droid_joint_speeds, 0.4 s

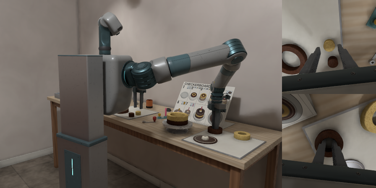R joints -58 125 27 105 -79 52 -104, 546 -449 29, 0 0 -100, -65 -76 0, 20. L joints 84 37 -88 101 -96 89 -127, 611 181 71, 0 0 -100, -19 -98 0, 56. Torso joints 713. Base. Camera -852 -869 475, 81 57 -17, 57 -82 1

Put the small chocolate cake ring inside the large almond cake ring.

[0.22, -0.02, 0.00, 0.09, 0.08, 0.17, 0.00, 0.83, -0.09, -0.01, -0.04, -0.02, -0.09, -0.08, -0.01, 0.56, 0.000, 0.000, 0.000, 0.000]
